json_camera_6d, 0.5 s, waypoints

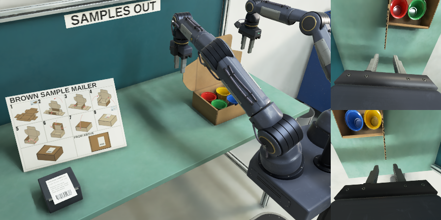R 420 -318 1597, -3 80 60, -53 -52 67, 40. L 66 -194 1416, -3 80 60, 53 52 -67, 40. Base. Camera 923, 2 -81 -59
{"right": {"position": [0.420, -0.318, 1.597], "rotation": [-0.848, 0.299, -0.437, -0.529, -0.519, 0.672], "gripper": 0.040}, "left": {"position": [0.066, -0.194, 1.416], "rotation": [0.850, -0.296, 0.435, 0.526, 0.518, -0.675], "gripper": 0.040}, "base": [0.000, 0.000, 0.000]}

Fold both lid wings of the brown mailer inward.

{"right": {"position": [0.381, -0.295, 1.584], "rotation": [-0.853, 0.297, -0.430, -0.522, -0.495, 0.695], "gripper": 0.012}, "left": {"position": [0.106, -0.198, 1.445], "rotation": [0.850, -0.299, 0.433, 0.526, 0.491, -0.694], "gripper": 0.012}, "base": [0.000, 0.000, 0.000]}
